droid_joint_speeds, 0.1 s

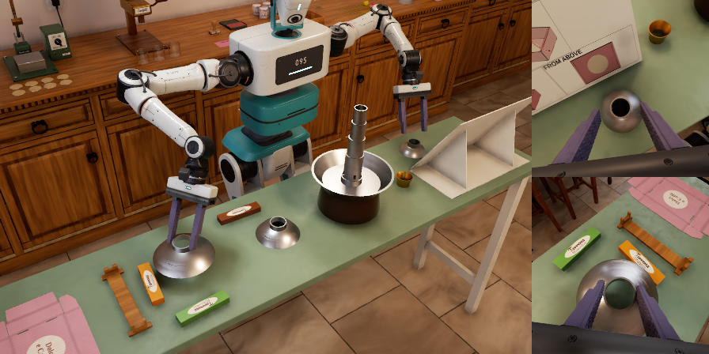R joints 23 99 -36 108 -117 69 83, 403 -618 98, 26 -45 -86, -87 -50 0, 56. L joints 75 104 -86 132 -97 51 4, 376 376 83, 43 -20 -88, -42 -91 0, 70. Torso joints 378. Base. Camera 1307 -1021 1017, -64 49 -59, 60 80 0

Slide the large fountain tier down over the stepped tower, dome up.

[0.10, 0.10, 0.16, 0.41, 0.01, 0.19, 0.03, 0.64, 0.00, 0.01, -0.01, -0.01, 0.01, -0.02, -0.03, 0.45, 0.001, 0.000, 0.000, 0.00]
